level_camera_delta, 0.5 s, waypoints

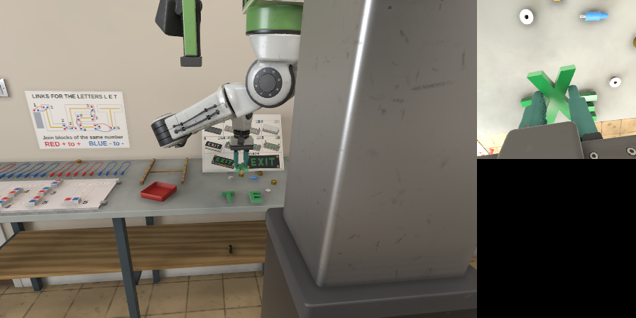R 19 423 1033, 0 100 0, 99 0 15, 31. Base. Camera 537, 1 36 93, 100 -2 0

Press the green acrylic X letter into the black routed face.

R644499614500504500469 B500500500
